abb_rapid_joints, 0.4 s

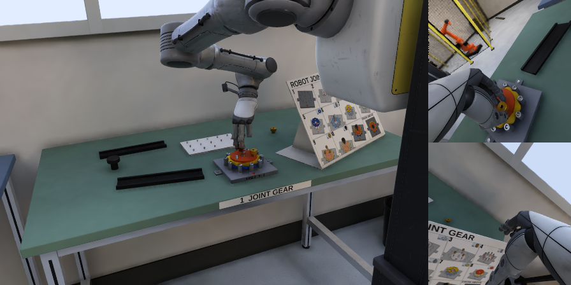R joints 46 89 -37 115 -108 66 -137, 560 -359 353, 0 0 -100, 100 0 0, 104, tips 9 -10 133, 25 112 135, 7 113 135, -11 113 131. L joints 69 28 -85 88 97 -101 -139, 534 115 77, 0 0 -100, 83 -55 0, 19, tips 16 -34 134, 26 -70 136, 7 -70 135, -11 -46 60. Torso joints 880. Base. Camera -458 552 514, 88 -30 -37, -35 -94 -5
T_ROB_R: MoveAbsJ [46.4,88.7,-36.9,114.6,-107.6,66.1,-137.3], vmax, fine, tool0;
T_ROB_R: g_MoveTo 103.7;
T_ROB_R: Set_thumb [8.8,-10.0,133.1];
T_ROB_R: Set_index [24.9,112.3,134.9];
T_ROB_R: Set_middle [6.5,112.7,135.3];
T_ROB_R: Set_ring [-11.4,113.1,131.3];
T_ROB_L: MoveAbsJ [68.7,28.3,-85.4,88.1,97.2,-101.0,-139.4], vmax, fine, tool0;
T_ROB_L: g_MoveTo 19.2;
T_ROB_L: Set_thumb [15.9,-34.3,133.8];
T_ROB_L: Set_index [26.0,-69.5,135.7];
T_ROB_L: Set_middle [6.5,-69.8,135.0];
T_ROB_L: Set_ring [-11.0,-46.3,60.3];
Set_torso [880.5];
Set_base [0.0,0.0,0.0];

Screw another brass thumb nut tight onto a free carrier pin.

T_ROB_R: MoveAbsJ [46.4,88.6,-36.9,114.7,-107.8,66.2,-137.2], vmax, fine, tool0;
T_ROB_R: Set_thumb [8.8,-9.9,133.1];
T_ROB_R: Set_index [24.9,112.2,134.9];
T_ROB_R: Set_ring [-11.4,113.1,131.4];
T_ROB_L: MoveAbsJ [64.5,34.0,-77.5,85.8,106.8,-90.6,-113.4], vmax, fine, tool0;
T_ROB_L: g_MoveTo 22.5;
T_ROB_L: Set_thumb [15.9,-32.4,133.8];
T_ROB_L: Set_index [25.0,-71.0,135.3];
T_ROB_L: Set_middle [6.5,-71.3,135.0];
T_ROB_L: Set_ring [-11.0,-45.8,60.5];
Set_torso [881.3];
